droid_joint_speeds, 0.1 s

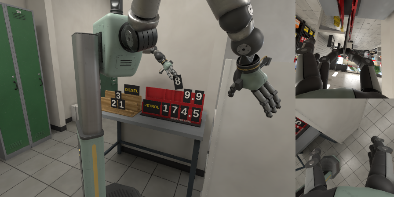R joints 16 142 -69 126 7 16 -159, 354 -563 382, 58 8 -81, 0 -100 -10, 126, tips 0 -75 145, 23 74 147, 0 74 147, -23 74 147. L joints 79 59 -80 103 -46 10 -11, 619 153 362, 35 -66 -66, 85 52 -7, 0, tips 0 9 144, 23 -80 145, 0 -6 146, -23 -78 145. Torso joints 891. Base. Camera -239 -831 529, 49 82 -28, 86 -50 4

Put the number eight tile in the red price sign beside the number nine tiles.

[0.00, 0.00, -0.01, 0.00, 0.00, 0.00, -0.01, 0.00, 0.000, 0.000, 0.000, 0.000, 0.000, 0.000, 0.000, 0.000, 0.000, 0.000, 0.000, 0.000, -0.04, -0.03, -0.03, -0.13, 0.04, 0.05, -0.11, 1.00, 0.000, 0.000, 0.000, 0.000, 0.000, 0.000, 0.000, 0.000, 0.000, 0.000, 0.000, 0.000, 0.001, 0.000, 0.000, 0.00]
